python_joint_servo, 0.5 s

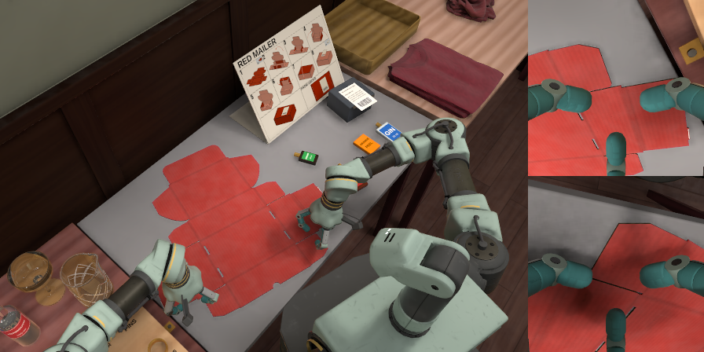R joints 80 43 -100 123 -126 79 148, 396 -128 29, 0 23 -97, 0 97 23, 43, tips 0 -30 133, 26 15 133, -26 15 133. L joints 103 60 -115 126 -112 81 143, 390 257 99, 0 -13 -99, -21 97 -13, 44, tips 0 30 133, 26 -15 132, -25 -15 132. Torso joints 325. Base. Camera -65 337 1185, 50 -32 -81, -54 -84 0
right.servo_j([1.402, 0.759, -1.744, 2.140, -2.192, 1.384, 2.587])
right.gripper.move(0.043)
right.move_thumb(0.000, -0.030, 0.133)
right.move_index(0.026, 0.015, 0.133)
right.move_middle(-0.026, 0.015, 0.133)
left.servo_j([1.806, 1.040, -2.003, 2.194, -1.955, 1.421, 2.490])
left.gripper.move(0.044)
left.move_thumb(0.000, 0.030, 0.133)
left.move_index(0.026, -0.015, 0.132)
left.move_middle(-0.025, -0.015, 0.132)
torso.move(0.325)
base.move(0.000, 0.000, 0.000)

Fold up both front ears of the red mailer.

right.servo_j([1.401, 0.759, -1.745, 2.140, -2.194, 1.382, 2.587])
right.gripper.move(0.044)
left.servo_j([1.617, 0.953, -2.014, 2.128, -2.005, 1.182, 2.416])
left.move_middle(-0.026, -0.015, 0.132)
torso.move(0.326)
